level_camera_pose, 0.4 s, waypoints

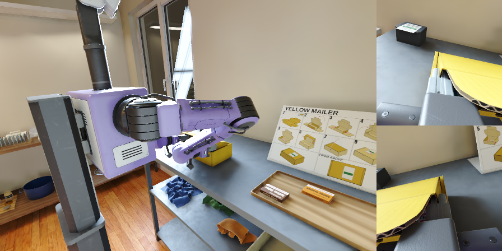R 101 370 862, 76 19 62, 63 4 -78, 2. L -41 368 1033, 75 17 63, 65 -3 -76, 2. Base. Camera 469, -2 27 96, 100 8 0
R525593465576519562563504422002 L490592508575517563565497424002 B500500500

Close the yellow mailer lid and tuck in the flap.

R527584467570544557562502422000 L492584510569544558565498424000
